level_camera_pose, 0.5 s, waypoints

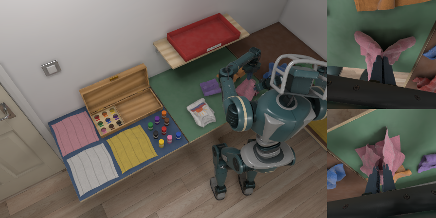R 656 1450 1103, -18 89 42, -92 -1 -38, 9. L 623 1452 1194, 8 98 -21, 93 1 37, 2. Base. Camera 1570, 2 84 54, 100 -2 0
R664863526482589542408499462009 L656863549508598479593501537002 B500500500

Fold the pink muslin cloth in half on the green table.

R662852523482590539409500458004 L652853545510597477591500540000
